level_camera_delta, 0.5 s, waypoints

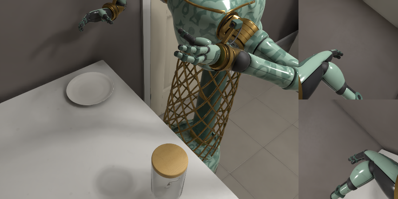R -179 496 808, 18 -11 -98, -98 5 -19, 81, tips 13 -10 103, 18 89 104, 3 90 105. L 56 325 481, -91 -34 22, 11 32 94, 81, tips 13 31 89, 17 -110 90, 3 -111 91. Camera 825, 0 73 68, 100 0 0

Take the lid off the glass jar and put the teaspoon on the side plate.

R500500500500500500500 L511664410528444427500t500500500i500500500m500500499
